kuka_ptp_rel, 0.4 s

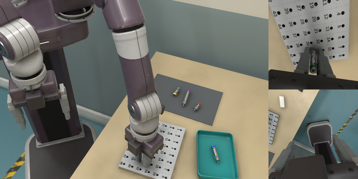R joints -35 23 33 81 0 44 35, 410 53 208, 0 0 -100, 0 -100 0, 94. L joints 12 56 19 81 0 23 -72, 486 283 30, 0 0 -100, 86 51 0, 21. Torso joints 772. Camera 892 140 722, -69 20 -70, 29 96 -1

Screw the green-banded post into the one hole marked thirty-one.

L: PTP_REL {A1 -0.02, A2 -0.21, A3 0.42, A4 -0.39, A5 -0.15, A6 0.26, A7 44.47}
